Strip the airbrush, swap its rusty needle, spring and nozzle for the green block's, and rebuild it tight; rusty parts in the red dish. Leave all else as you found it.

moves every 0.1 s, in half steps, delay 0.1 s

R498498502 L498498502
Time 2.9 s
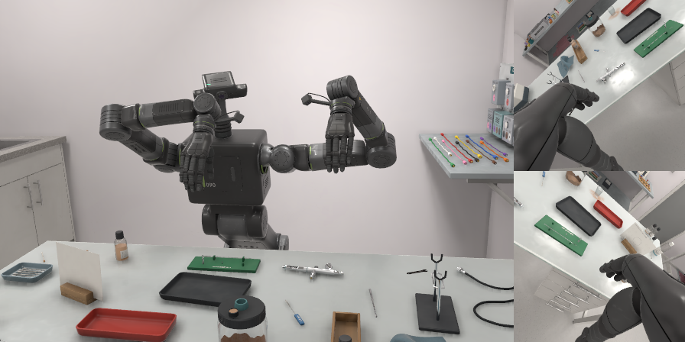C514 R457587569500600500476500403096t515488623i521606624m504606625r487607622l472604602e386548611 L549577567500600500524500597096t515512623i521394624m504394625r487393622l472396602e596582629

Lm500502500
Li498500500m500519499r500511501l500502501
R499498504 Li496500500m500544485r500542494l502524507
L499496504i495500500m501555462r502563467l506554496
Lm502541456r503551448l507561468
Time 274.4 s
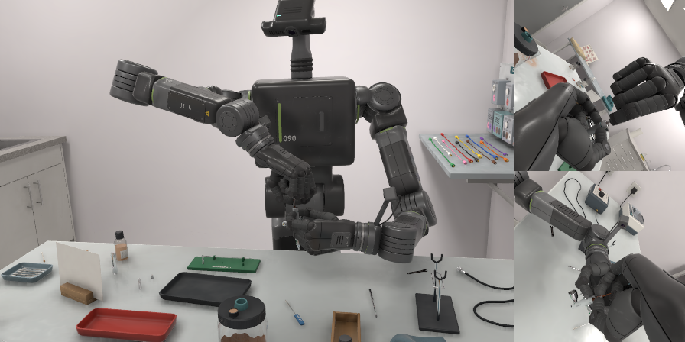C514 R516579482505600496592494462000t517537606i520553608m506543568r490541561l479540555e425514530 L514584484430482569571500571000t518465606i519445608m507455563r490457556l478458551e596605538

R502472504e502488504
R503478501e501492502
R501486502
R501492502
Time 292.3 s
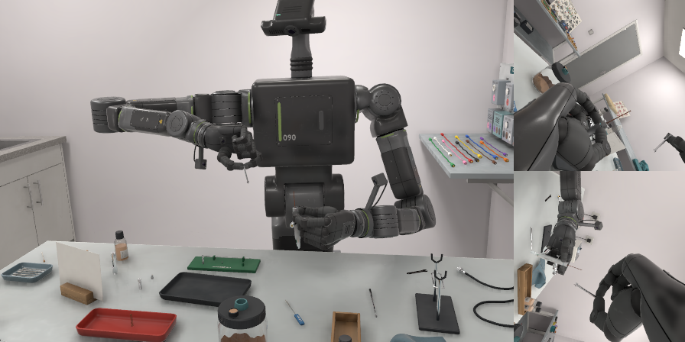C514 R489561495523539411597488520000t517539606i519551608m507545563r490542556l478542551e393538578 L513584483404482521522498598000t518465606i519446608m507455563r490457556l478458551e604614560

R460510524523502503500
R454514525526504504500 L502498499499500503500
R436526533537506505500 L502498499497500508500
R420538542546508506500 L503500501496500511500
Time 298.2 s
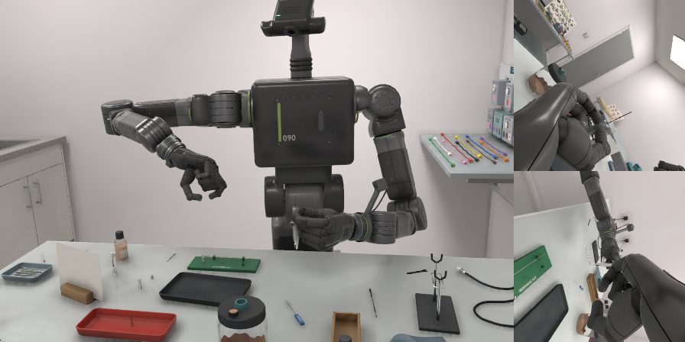C514 R467582509515571431599490510005t518532606i518562608m506543574r490540566l479539559e393543601 L513584483405477522522502598000t518465606i519446608m507455563r490457556l478458551e600616562

R577472466459492496500
R554484478472494497500
R537490486481496497500
R531492486484498498500
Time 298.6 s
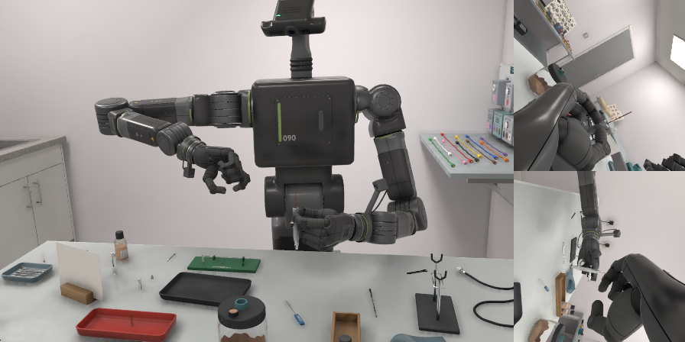C514 R481576503520551416598491518005t518532606i518562608m506543574r490540566l479539559e392540590 L513584482405477522522502598000t518465606i519446608m507455563r490457556l478458551e600616562

R531492486485498500500
R534494487485498500500
R536494486484496498500
R537494486484496498500
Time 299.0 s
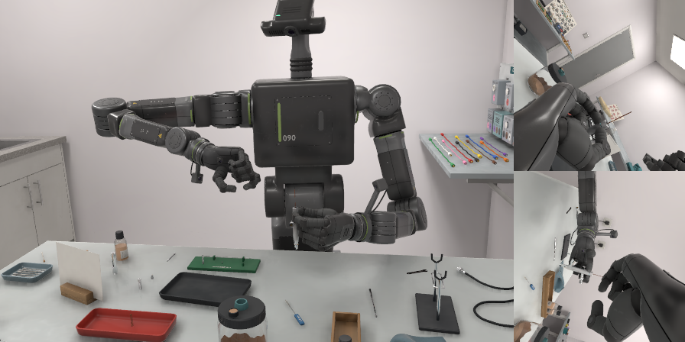C514 R488575500522541412598492520005t518532606i518562608m506543574r490540566l479539559e392540582 L513584483405477522522502598000t518465606i519446608m507455563r490457556l478458551e600616562

R540494482482496499500
R542494481479496498500
R541492479479496498500
R539494480479498498500
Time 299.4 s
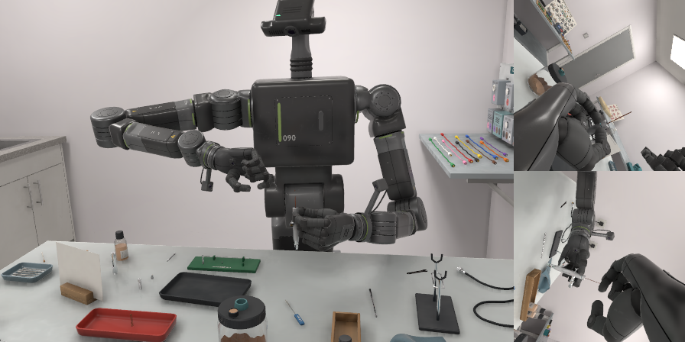C514 R496573496525529408597494525005t518532606i518562608m506543574r490540566l479539559e394546574 L513584483405477522522502598000t518465606i519446608m507455563r490457556l478458551e600616562

R552494475475496498500
R577496466466494498500
R582496463464494498500
R564498472472496497500
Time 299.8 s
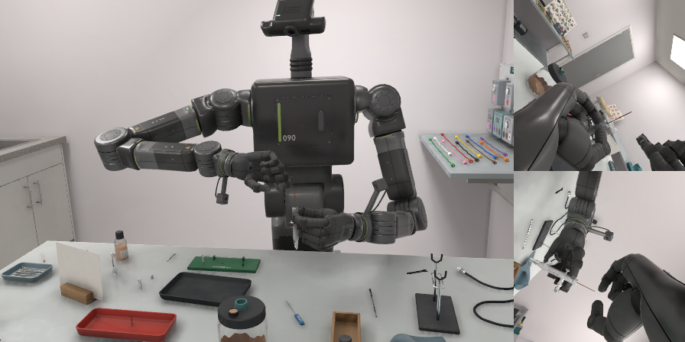C514 R508572490529510405596497529005t518532606i518562608m506543574r490540566l479539559e400560563 L513584483405477522522502598000t518465606i519446608m507455563r490457556l478458551e600616562

R535500485484496498500
R515500495
hold
hold
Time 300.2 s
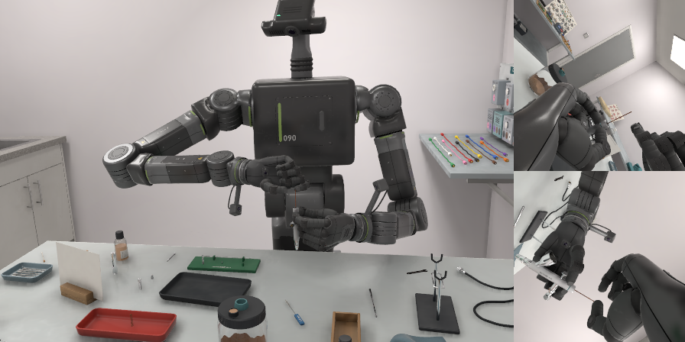C514 R515572486531500405595499531005t518532606i518562608m506543574r490540566l479539559e406571557 L513584482405477522522502598000t518465606i519446608m507455563r490457556l478458551e600616562

hold
hold
R503498497498500501500
R504498494
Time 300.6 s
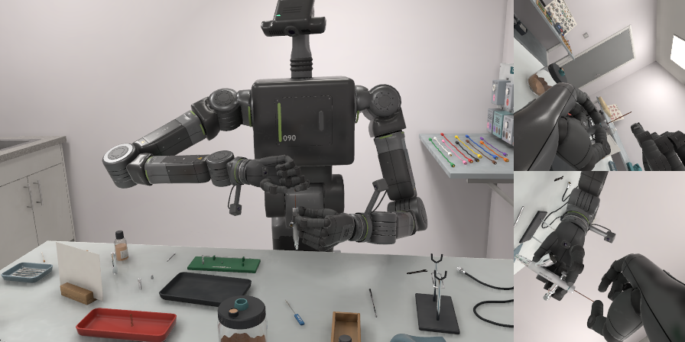C514 R515572487531500405595500531005t518532606i518562608m506543574r490540566l479539559e406571556 L513584482405477522522502598000t518465606i519446608m507455563r490457556l478458551e600616562

R506498489497500499500
R507498486496500500500
R508500483
R508498483
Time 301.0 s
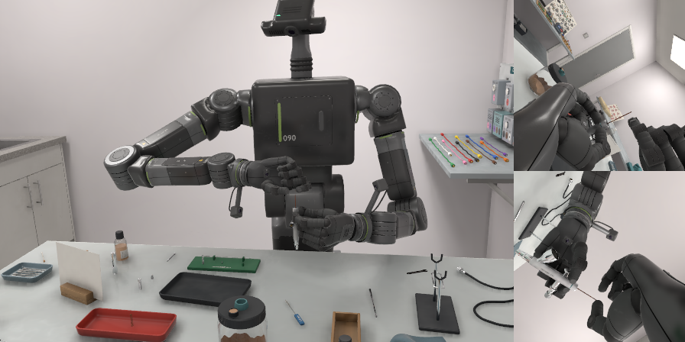C514 R516571484531498405595500531005t518532606i518562608m506543574r490540566l479539559e408572555 L513584482405477522522502598000t518465606i519446608m507455563r490457556l478458551e600616562

R506498489
R504498494
hold
hold
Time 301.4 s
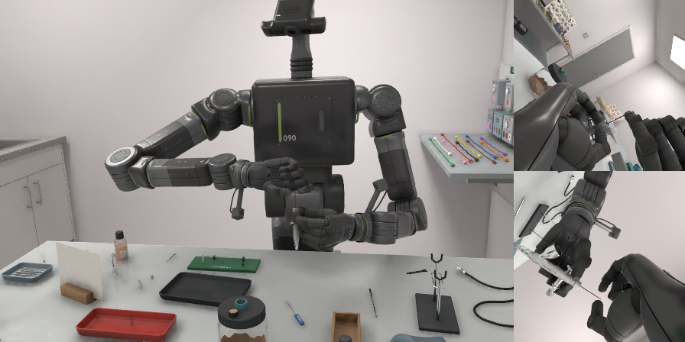C514 R516571481531498405595500531005t518532606i518562608m506543574r490540566l479539559e409572553 L513584482405477522522502598000t518465606i519446608m507455563r490457556l478458551e600616562

hold
Rt500505500i500495500
hold
Ri501495500
Ri501495500
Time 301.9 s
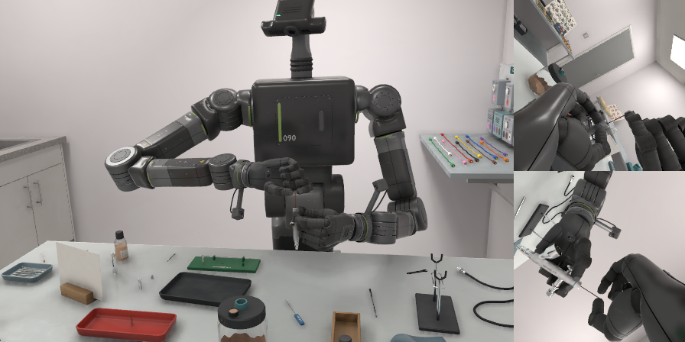C514 R517571482531498405595500531000t518536606i518558608m506543574r490540566l479539559e409572553 L513584482405477522522502598000t518465606i519446608m507455563r490457556l478458551e600616562

Ri501495500
Rt500501500i500495500
Rt500502500
Rt500504500i500498499
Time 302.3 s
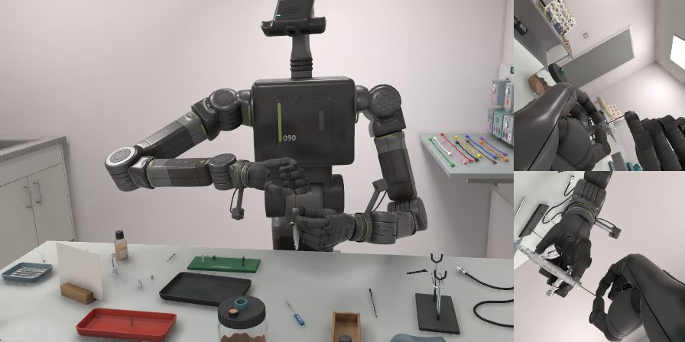C514 R516571482531498405595500531000t518538606i519552608m506543574r490540566l479539559e409572553 L513584482405477522522502598000t518465606i519446608m507455563r490457556l478458551e600616562

Rt500504500
Rt500504500
Rt500502498i501496498
Rt500502497i501495497m500501498r500500498l500500498
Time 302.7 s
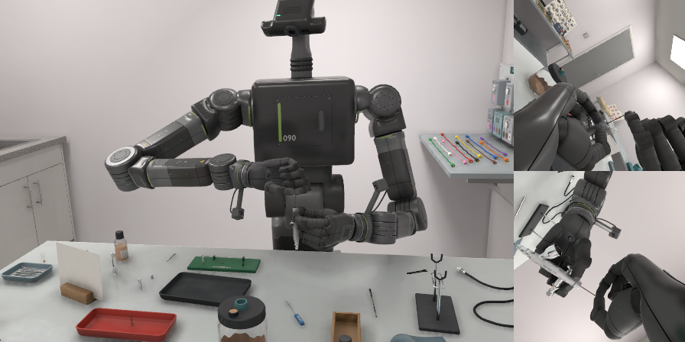C514 R516571482531498405595500531000t518541607i519552608m506543574r490540566l479539559e409572553 L513584482405477522522502598000t518465606i519446608m507455563r490457556l478458551e600616562

Ri501494497m500500497r500500497
Rm500500497l501500498
Rm500500497r500501498l501501498
Rr500501498
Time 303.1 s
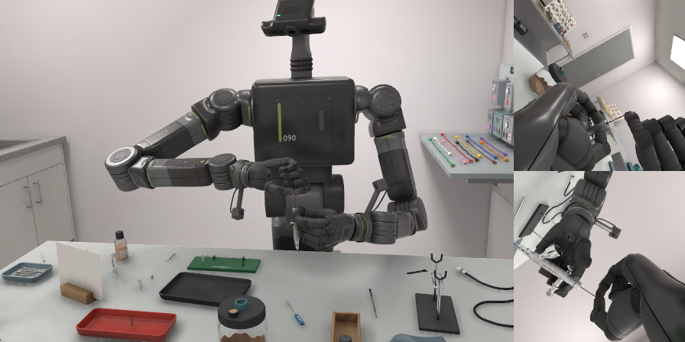C514 R517571482531498405595500531000t517540606i519551608m506543571r490540563l479539557e409572553 L513584482405477522522502598000t518465606i519446608m507455563r490457556l478458551e600616562

hold
Rl500500499
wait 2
R503496501
R503494501
R503490501
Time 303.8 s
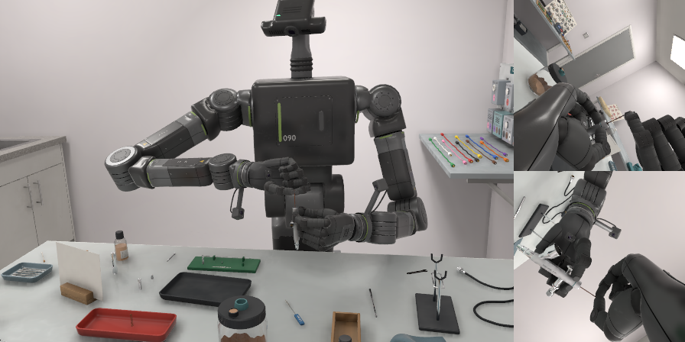C514 R517571482531498405595500531000t517539606i519550608m506544569r491541562l479540555e409572553 L513584482405477522522502598000t518465606i519446608m507455563r490457556l478458551e600616562

R501484502 L503498501
R501474502
R501466502
R501458502e493462485
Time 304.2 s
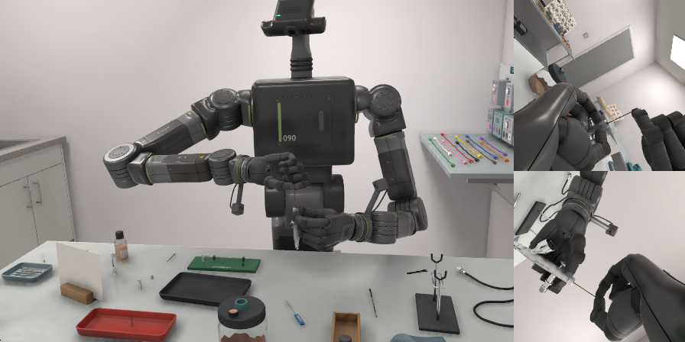C514 R517568482531497405595500531000t517539606i519550608m506544569r491541562l479540555e408570552 L513584482405477522522502598000t518465606i519446608m507455563r490457556l478458551e600616562

R501454502e493454484
R503452503
R503450503
R501450502
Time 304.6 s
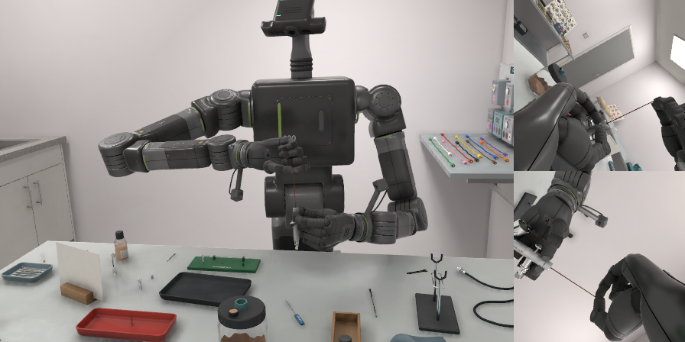C514 R517558482531498405595500531000t517539606i519550608m506544569r491541562l479540555e407561549 L513584482405477522522502598000t518465606i519446608m507455563r490457556l478458551e600617562

R501452502
R502454504
R503458503
R503468501
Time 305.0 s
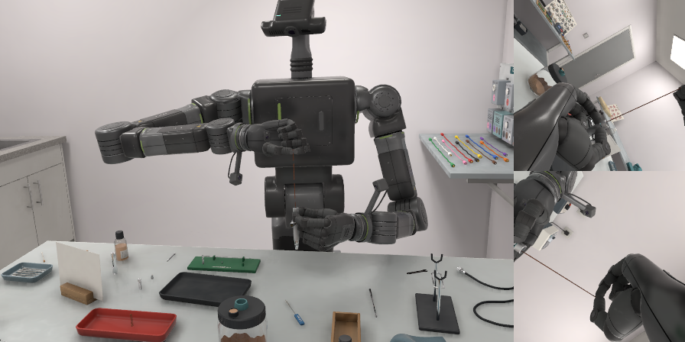C514 R516549482531497405595500531000t517539606i519550608m506544569r491541562l479540555e406553547 L513584482405477522522502598000t518465606i519446608m507455563r490457556l478458551e600617562

R503478501
hold
R501496502
hold
